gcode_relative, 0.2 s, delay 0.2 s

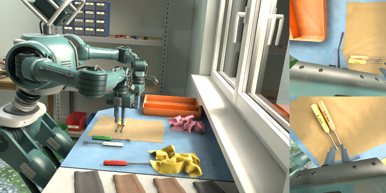R 371 -76 793, 1 1 -100, 98 -22 1, 19. L 426 110 801, 0 0 -100, -15 -99 0, 4. Base. Camera 541 -1229 1242, -6 96 -28, 100 7 6

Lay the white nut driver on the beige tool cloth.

T1 G91 G1 X-7.9 Y-25.2 Z1.8 A-0.1 B0.0 C-7.5 S22.5
T2 G91 G1 X-2.4 Y-9.7 Z0.9 A0.0 B0.0 C-7.4 S0.1
